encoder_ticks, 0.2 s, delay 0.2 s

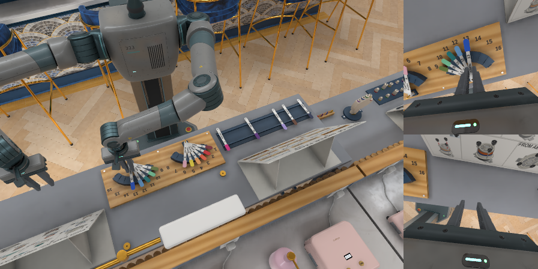R joints 114 71 -113 106 97 -87 25, 532 -481 113, 0 0 -100, 14 -99 0, 38. L joints 100 -7 -104 86 102 -76 90, 524 -173 63, 0 0 -100, 0 -100 0, 10. Torso joints 765. Base. Camera 1054 -22 1067, -51 15 -85, 27 96 1
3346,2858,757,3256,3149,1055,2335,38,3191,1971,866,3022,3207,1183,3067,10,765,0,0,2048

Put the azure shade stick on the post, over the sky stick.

3346,2858,757,3256,3149,1055,2335,38,3190,1973,865,3043,3201,1188,3086,0,765,0,0,2048
